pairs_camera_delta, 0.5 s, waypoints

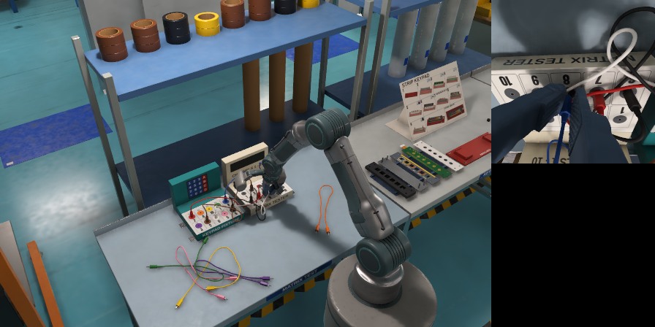R 88 121 1891, -9 53 84, -98 12 -18, 11. Base. Camera 1347, -3 -78 -63

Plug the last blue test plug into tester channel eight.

position x=+0 y=+6 z=+5 rotation rx=-0.5 ry=+0.0 rz=+0.0 grip=+15 | base forward=+0 left=+0 turn_left=+0.0
